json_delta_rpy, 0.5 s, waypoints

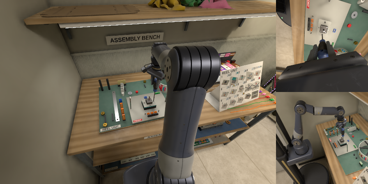R 520 -105 228, 1 -1 -100, 87 49 0, 31. Base. Camera 20 133 689, 70 -18 -70, -25 -97 0

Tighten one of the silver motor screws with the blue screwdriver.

{"arm": {"position": {"x": 7.2, "y": -0.6, "z": -5.2}, "rotation": {"roll": 0.4, "pitch": 0.6, "yaw": -48.5}, "grip": 0.20}, "base": {"forward": 0.0, "left": -0.1, "turn_left": 0.0}}
